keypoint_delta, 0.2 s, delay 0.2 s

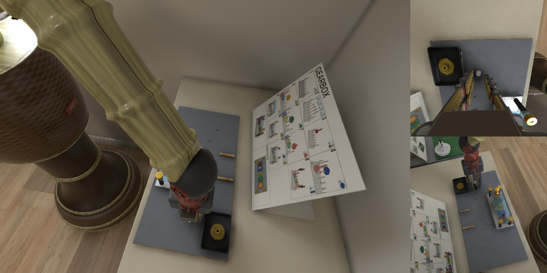R -3 566 133, -1 100 1, -99 -1 14, 27. Base. Camera 606, 5 82 57, 100 -6 0

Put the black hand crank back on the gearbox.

R499503500481500504521501498 B500500500
